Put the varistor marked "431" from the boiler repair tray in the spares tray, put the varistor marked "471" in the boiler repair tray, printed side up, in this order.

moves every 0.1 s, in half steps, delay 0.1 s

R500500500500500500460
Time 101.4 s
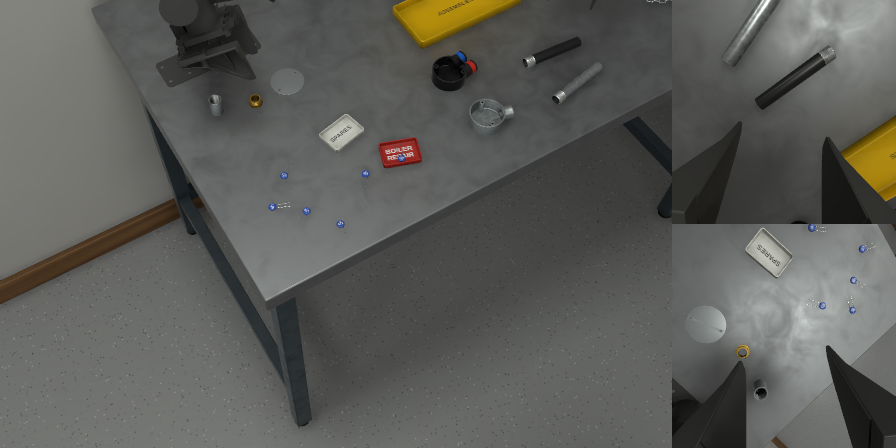C559 R467772488529593477506475403075 L608784535502598482408509539075

R513502497492490498460
R533506492479476495462
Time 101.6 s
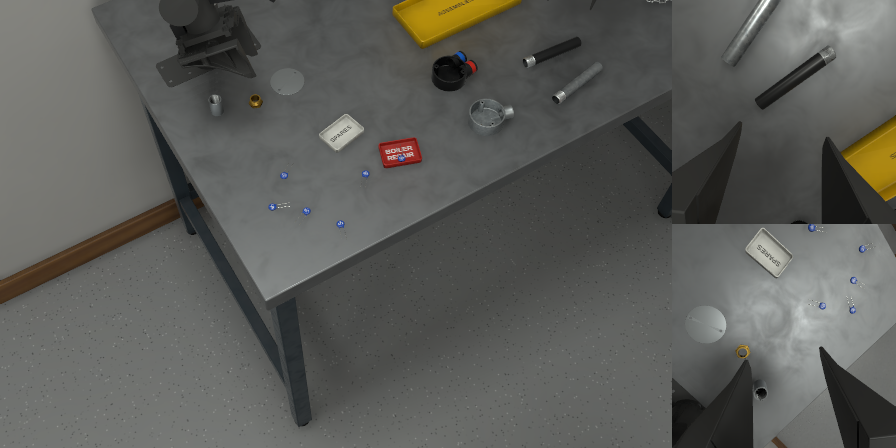C559 R467772488529593477506475404052 L608784535502598482408509539075

R556516481462462497500
R577528473450452502500
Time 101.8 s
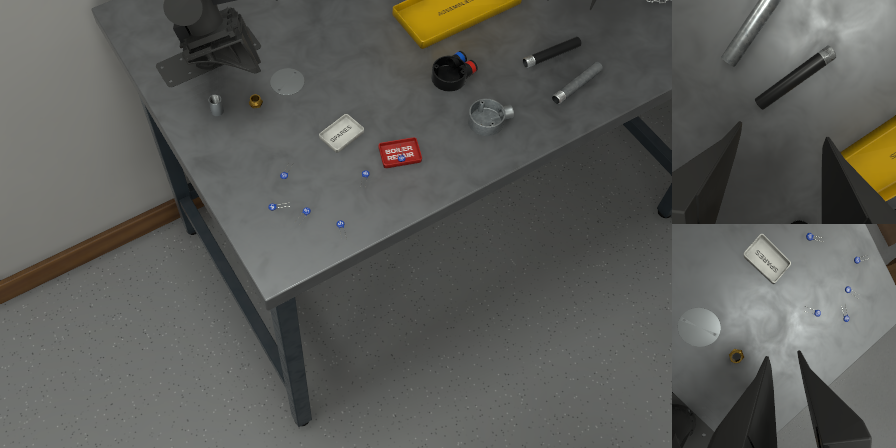C559 R471773486533590471516464408026 L608784535502598482408509539075

R590536469442446510500
R596538468440446518500
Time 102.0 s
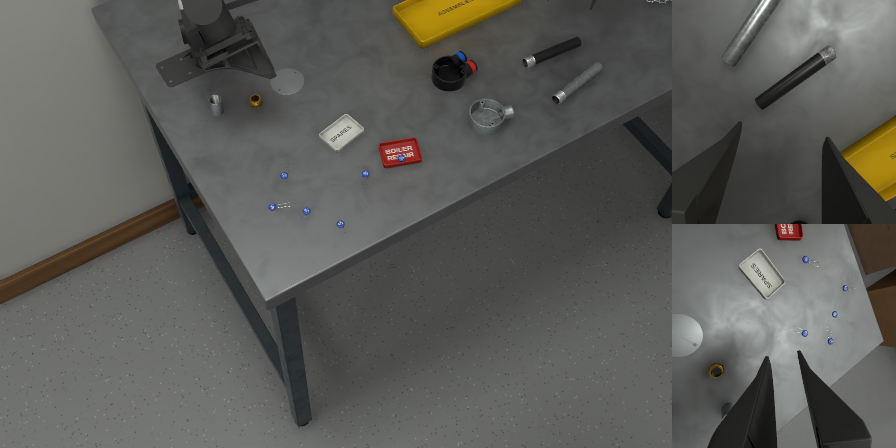C559 R478776483536585462531451419026 L608784535502598482408509539075

R598536469437448524500
R598538470435452529500
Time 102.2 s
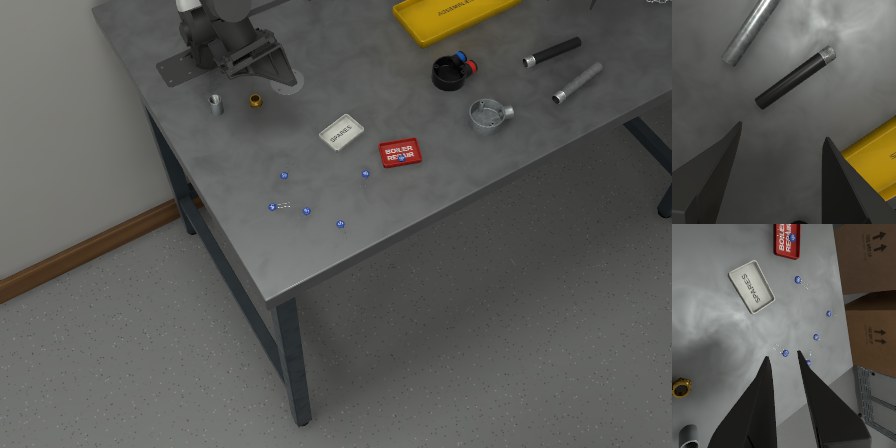C559 R484778481538581455542441431026 L608784535502598482408509539075

R595540474433456537500
R596542478432458543500
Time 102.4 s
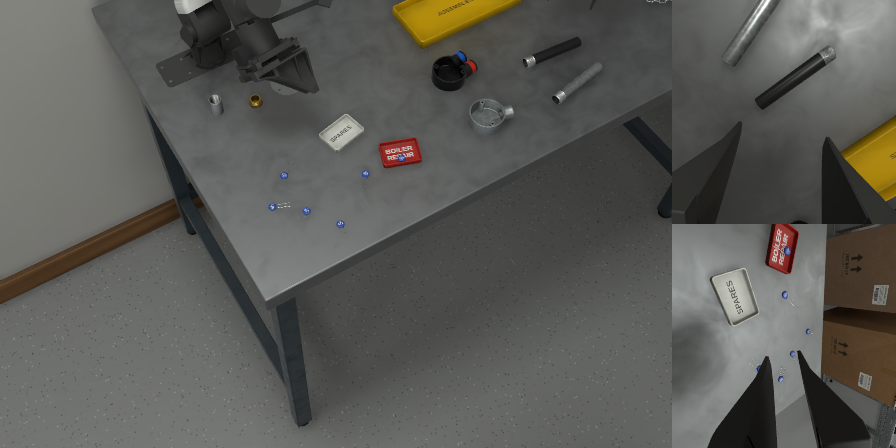C559 R495781477538572442560433455026 L608784535502598482408509539075

R596536476432462549500
R599530473435466554500
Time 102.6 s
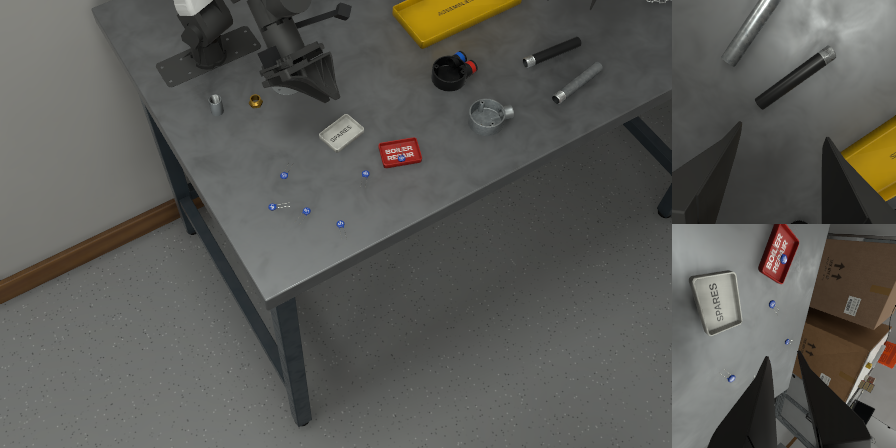C559 R501783475536566435569434471026 L608784535502598482408509539075

R595536472445468563500
R596538470458468572500
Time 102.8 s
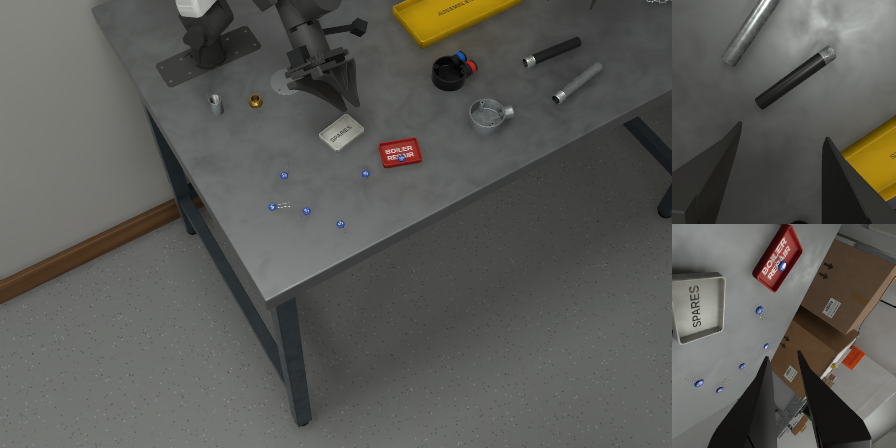C559 R509786473532560427582444490026 L608784535502598482408509539075

R592540469478468575500
R589544466498470574500
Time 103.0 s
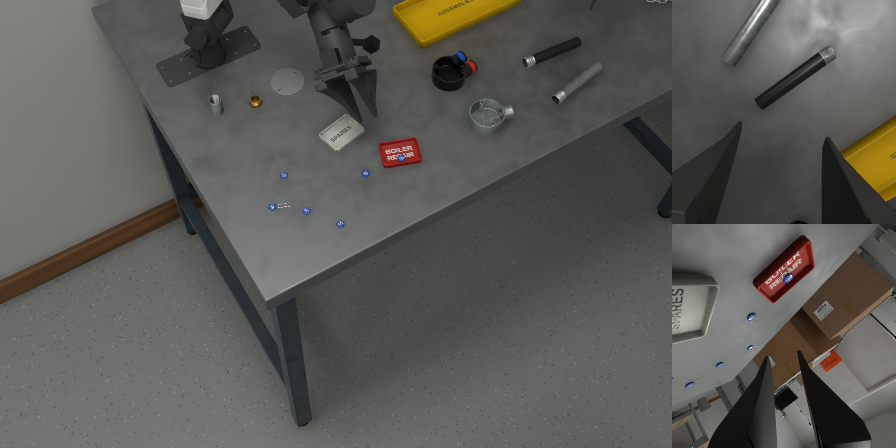C559 R518791470525558423595468506026 L608784535502598482408509539075

R571546472515474565500
R550544481520480552500
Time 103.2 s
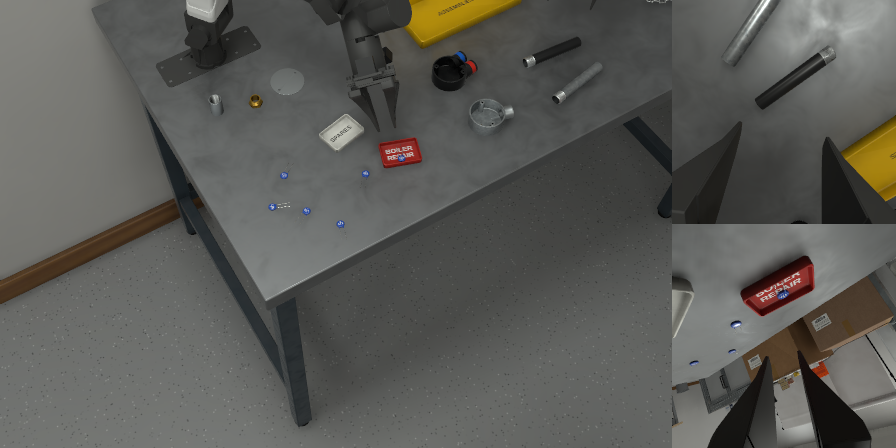C559 R525794466518565426598487513026 L608784535502598482408509539075

R529536491519486533500
R512524495510492517500
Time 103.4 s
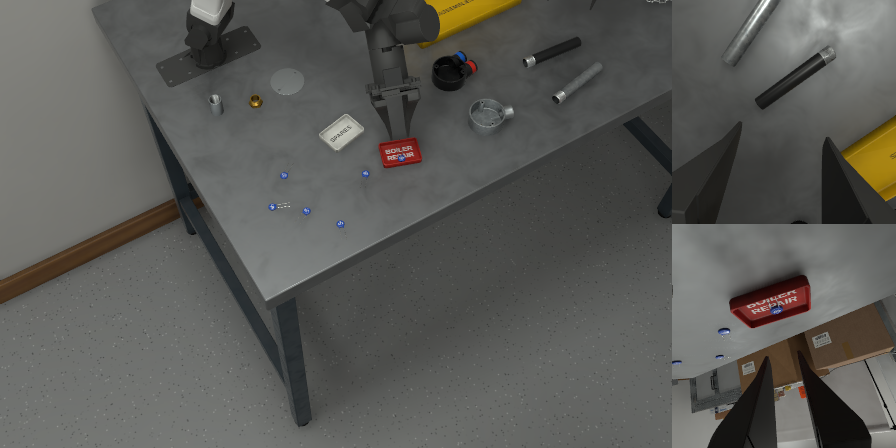C559 R528796466514570430599496516026 L608784535502598482408509539075

hold
hold
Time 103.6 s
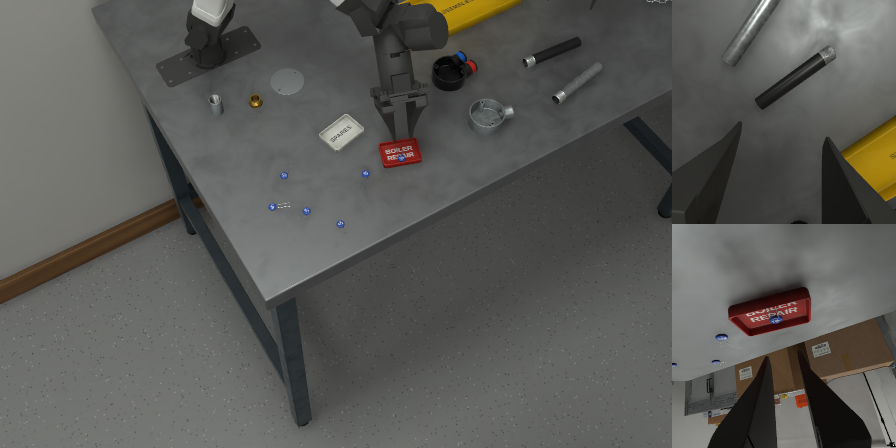C559 R528798466513572432598499518026 L608784535502598482408509539075

R501510494503500505500
R498532489502500507500
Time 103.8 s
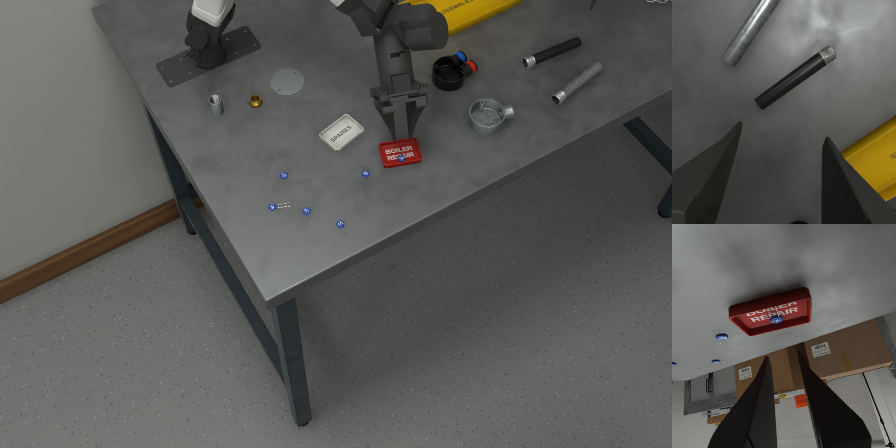C559 R529798466513572432598500518026 L608784535502598482408509539075

R494552484500500510500
R495558480500500510500
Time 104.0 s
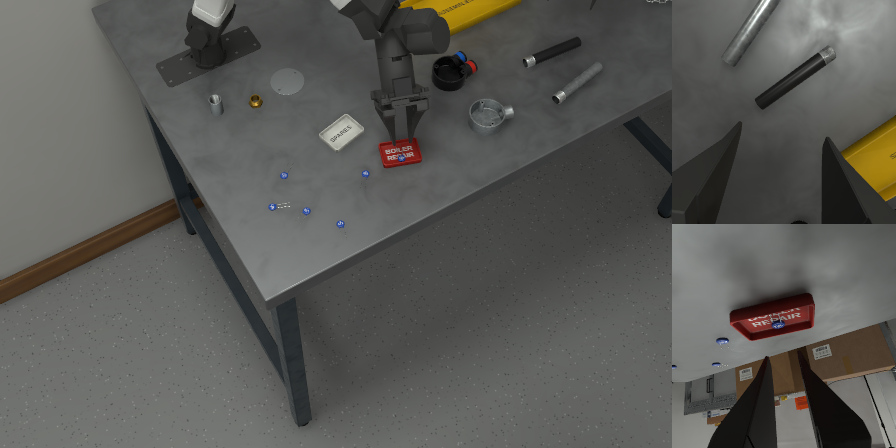C559 R528801465511572432598502518026 L608784535502598482408509539075

R494556484
R492548490500500508500
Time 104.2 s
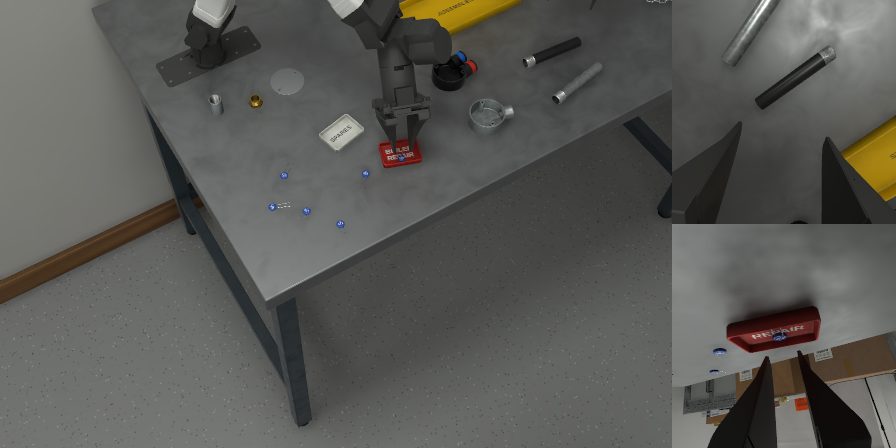C559 R529805463510572432598503519026 L608784535502598482408509539075

R489538493
R491526496
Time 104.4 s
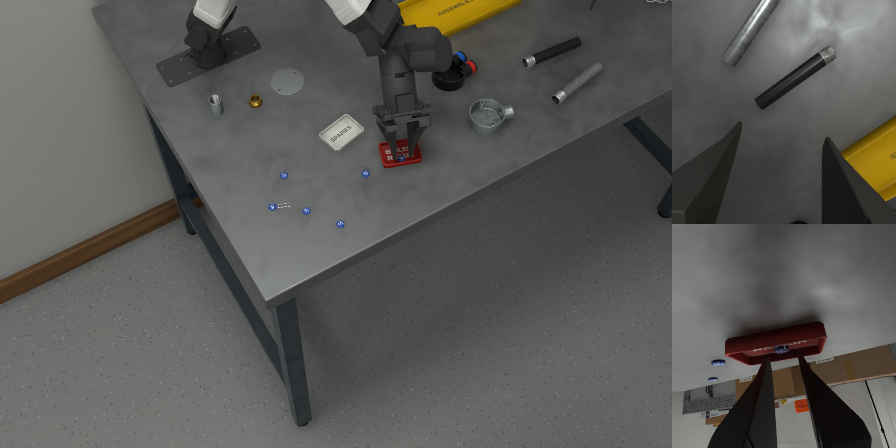C559 R529808463510573432598504519026 L608784535502598482408509539075

hold
R488518497
hold
R488518497501502506485
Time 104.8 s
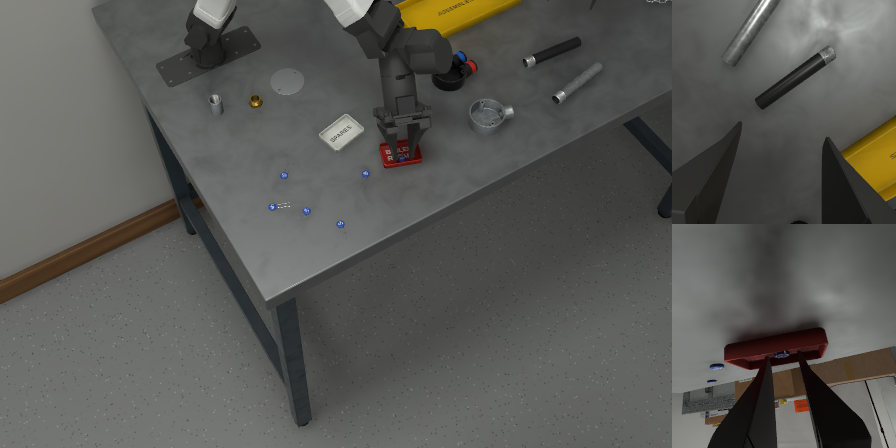C559 R529808463510572432598504519026 L608784535502598482408509539075

hold
hold
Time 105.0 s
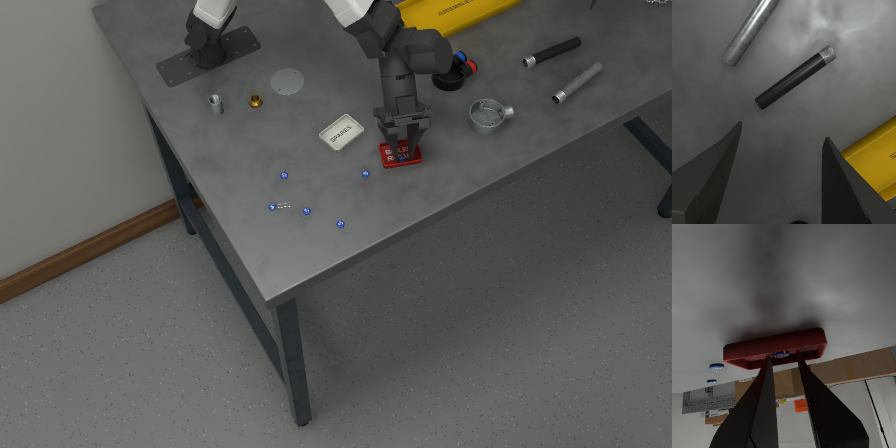C559 R529808463510572431598504519014 L608784535502598482408509539075

R488518499501502506497
hold
R488518499501502506497
R488518499501502506497
R486518499501502506497
R488518499503502505497
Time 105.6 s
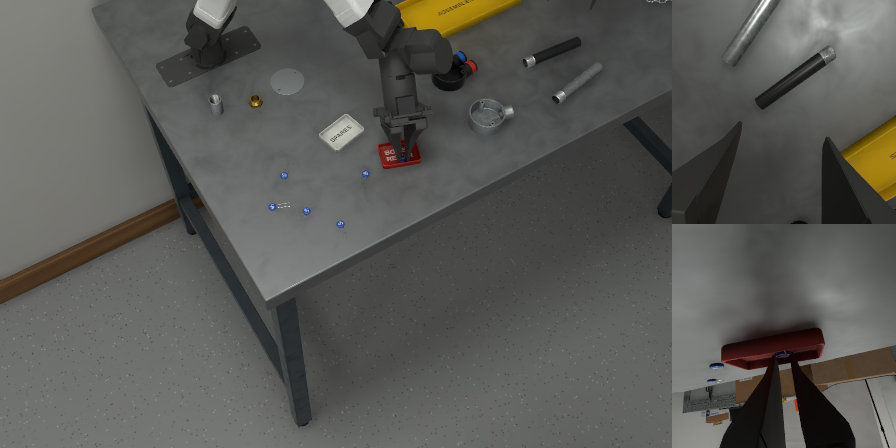C559 R529808463510572431598504518012 L608784535502598482408509539075

R488518499503500505497
R488518499501500504497
R490518500501500504497
R487518501503502505497
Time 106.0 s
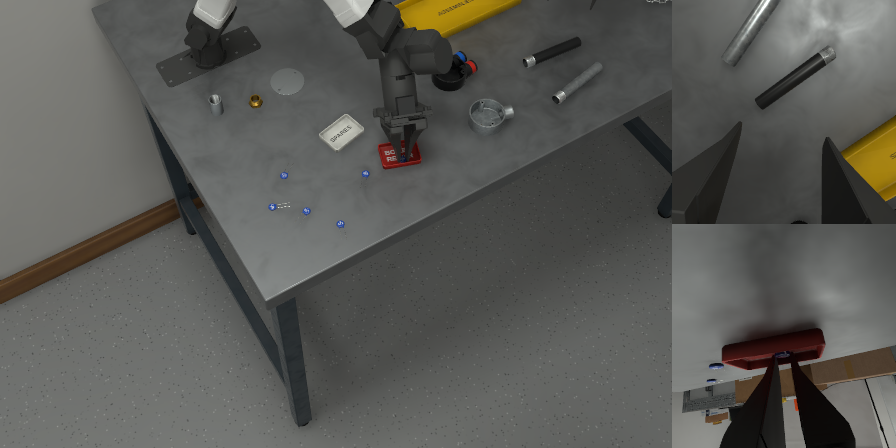C559 R529808462510572431598504519012 L608784535502598482408509539075

R487518501
hold
R487510501501502504500
R491476502496504501500
R488438505491508496500
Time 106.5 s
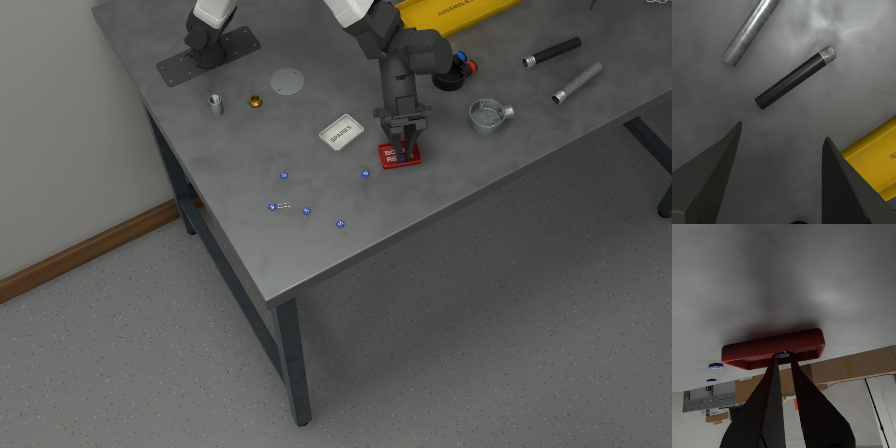C559 R529808462510571431598504519012 L608784535502598482408509539075

R459416517484518496497
R430410534478526497497
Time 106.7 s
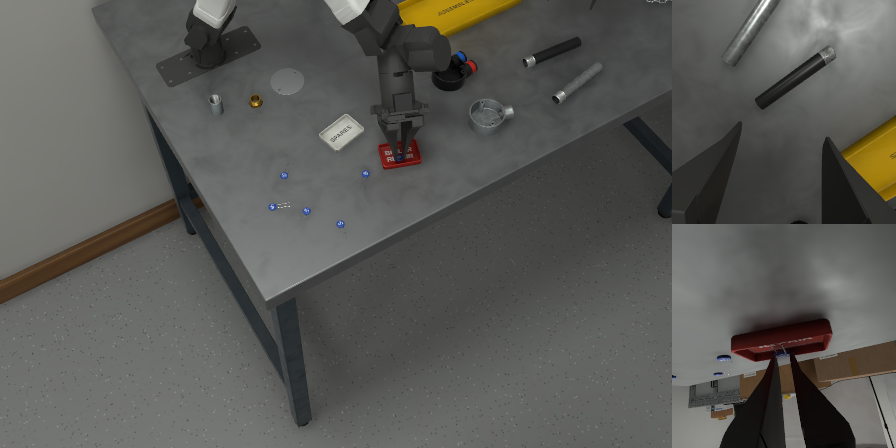C559 R527804463508570429599505516012 L608784535502598482408509539075

R404432548480532499497
R386464552487536501500
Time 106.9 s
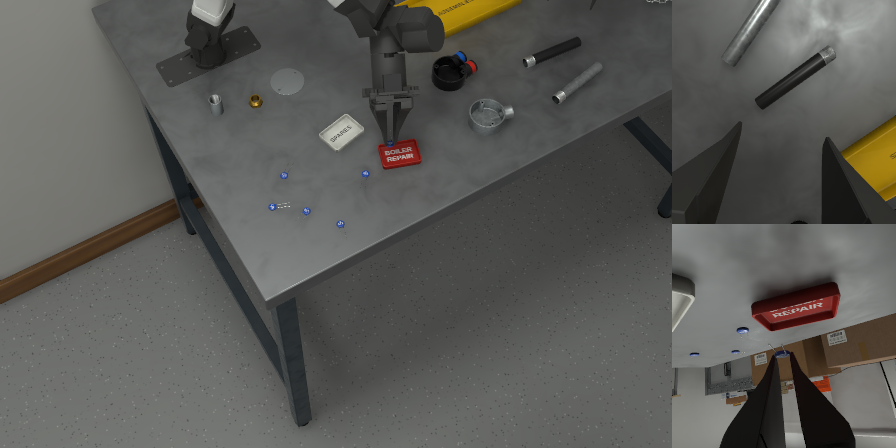C559 R519795467501564423600504505012 L608784535502598482408509539075

R388502547502538500500
R398530539514538501500
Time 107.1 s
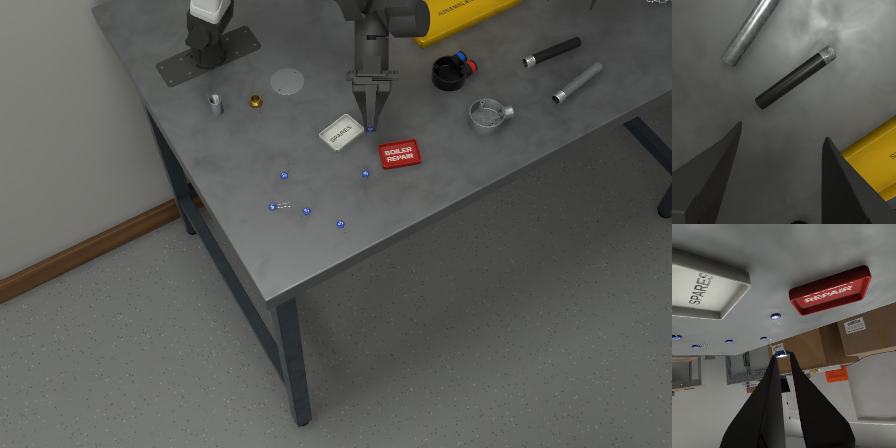C559 R512794470495563423600504496012 L608784535502598482408509539075

R424548531518532502500
R449552523520526503500
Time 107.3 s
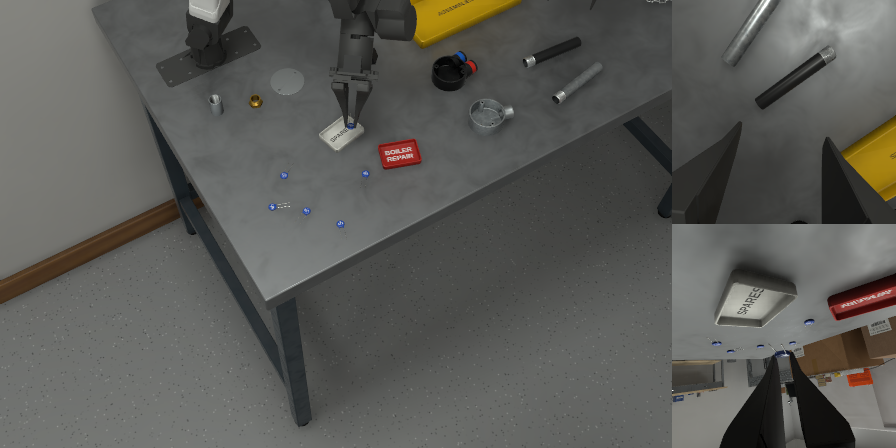C559 R503798474485568428599505484013 L608784535502598482408509539075

R470540513514518501500
hold
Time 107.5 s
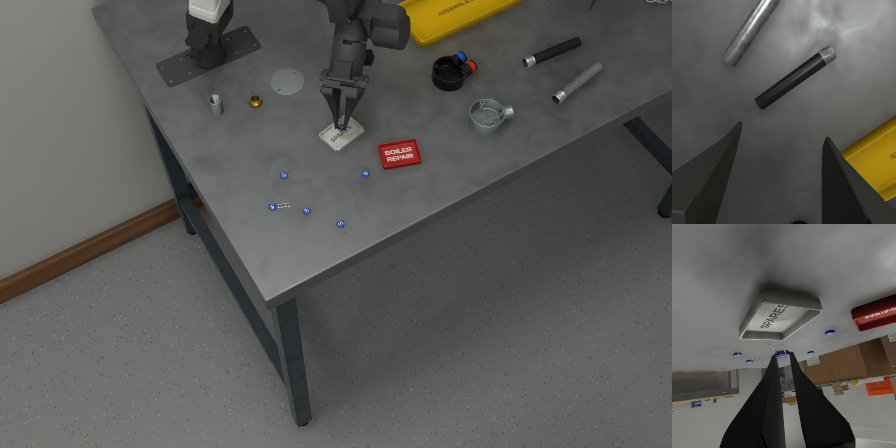C559 R501801475482570431598505480013 L608784535502598482408509539075

hold
hold
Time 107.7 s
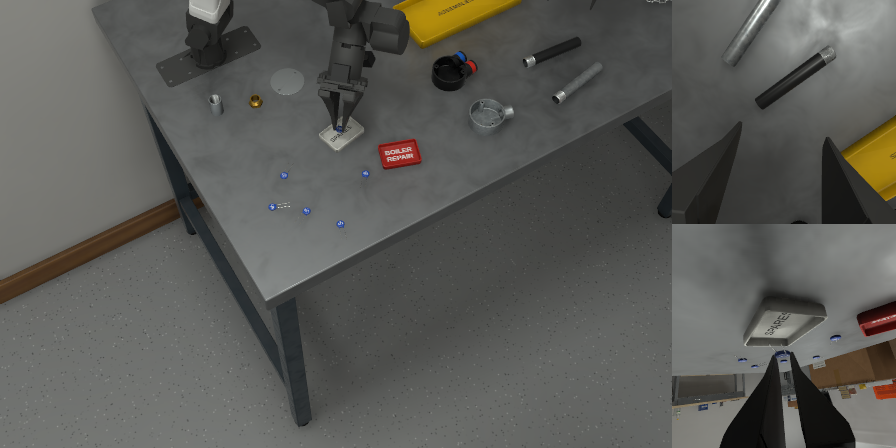C559 R501802475481571432597505478013 L608784535502598482408509539075

R495526505503498503500
R499538504
R501544504502496500500
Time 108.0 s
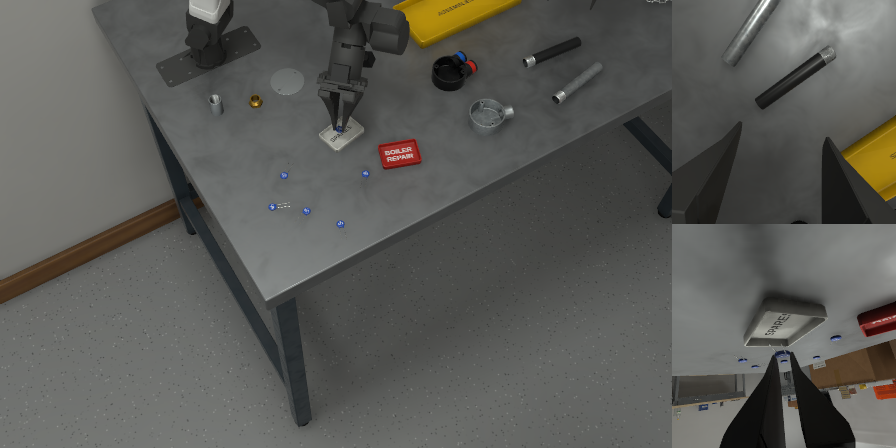C559 R501803475481571432597505478013 L608784535502598482408509539075

R501540504
R499530506
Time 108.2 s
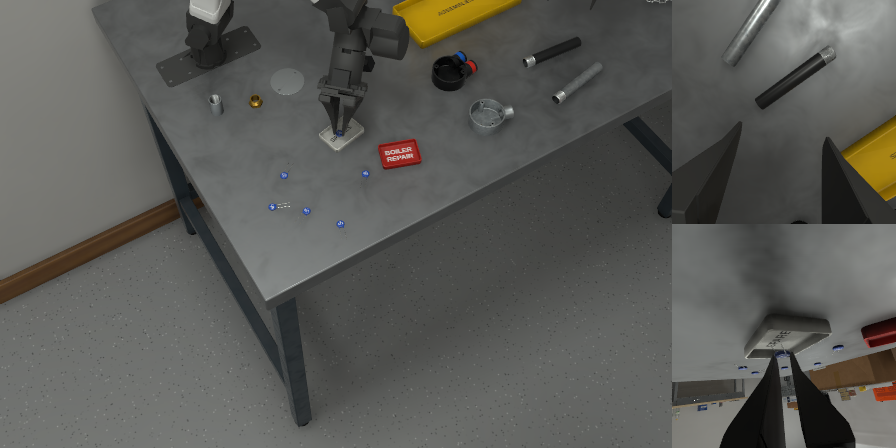C559 R501806476482571432598505479013 L608784535502598482408509539075

R497522505
R497520505
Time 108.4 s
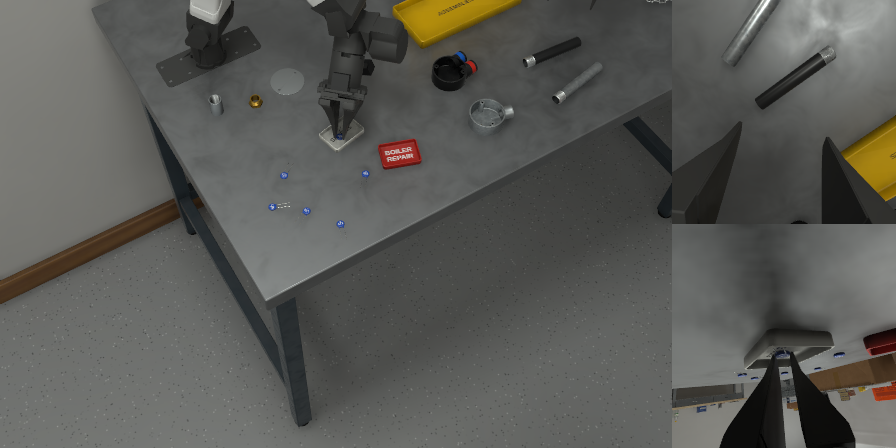C559 R501808476482571432598505479013 L608784535502598482408509539075

hold
hold
R496518507503498503510
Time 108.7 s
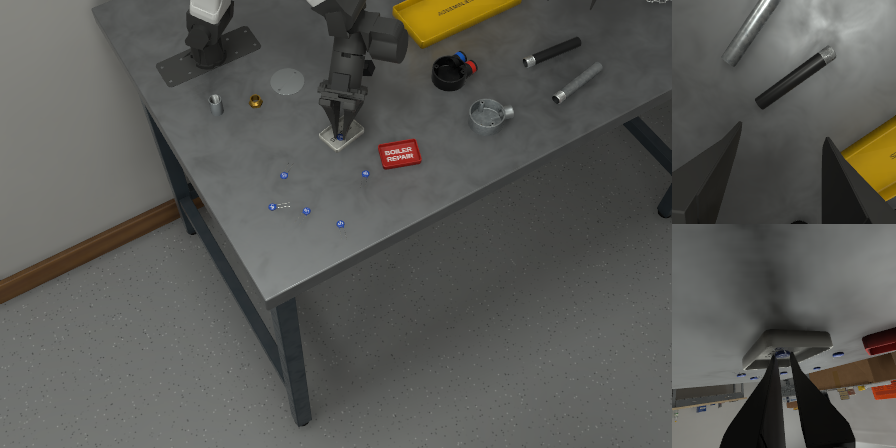C559 R501808475482571431598504479013 L608784535502598482408509539075

R496520507503498503507
R494520507
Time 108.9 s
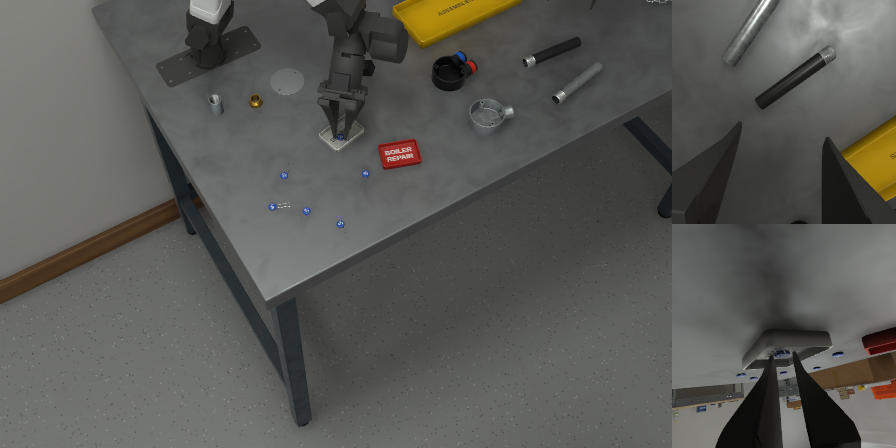C559 R501808475482570431598504479020 L608784535502598482408509539075

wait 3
R499478494498500501500
R504440474488500499500
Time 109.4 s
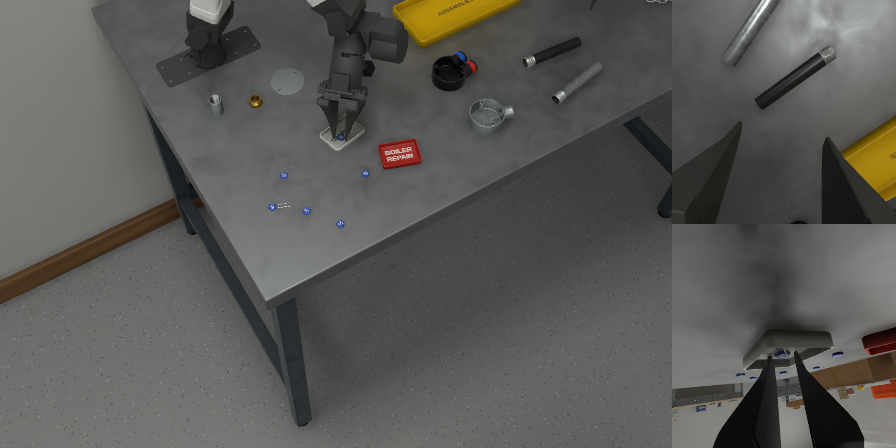C559 R501808475482570431598504479020 L608784535502598482408509539075

R511412447476498498500
R518404418466496496500
